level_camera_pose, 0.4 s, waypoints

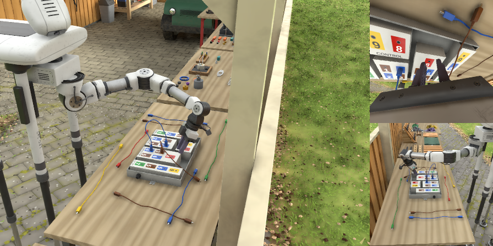R -3 925 1421, -41 91 -10, 25 0 -97, 26. Base. Camera 1026, 1 48 88, 100 -2 0
R499731605459591490525500403026 B500500500

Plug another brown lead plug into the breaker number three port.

R509730592498600500506500400026
